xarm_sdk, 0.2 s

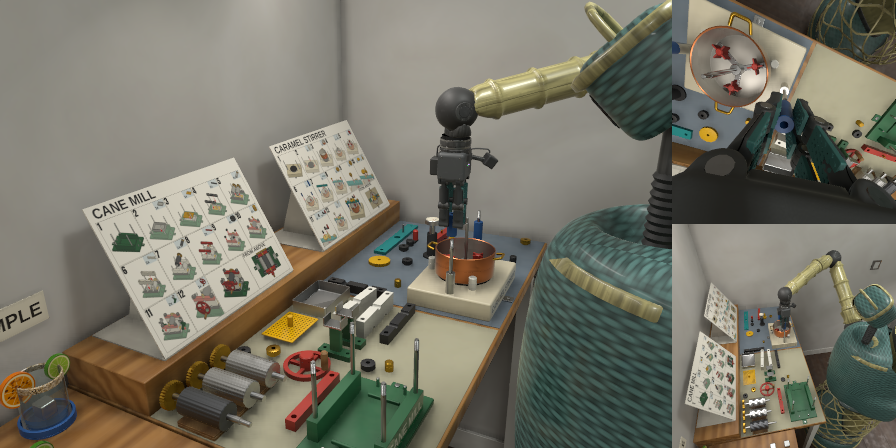R 540 -122 224, -1 0 -100, -54 84 1, 17. Base. Camera -284 712 632, 79 -51 -34, -55 -83 -3
arm.set_servo_cartesian([540.2, -121.6, 224.5, 179.6, -0.4, -147.1])
arm.set_gripper_position(127)
base.move(0.0, 0.0, 0.0)

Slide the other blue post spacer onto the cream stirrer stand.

arm.set_servo_cartesian([538.5, -121.8, 219.3, 179.7, -0.3, -147.1])
arm.set_gripper_position(89)
base.move(0.1, 0.0, 0.0)
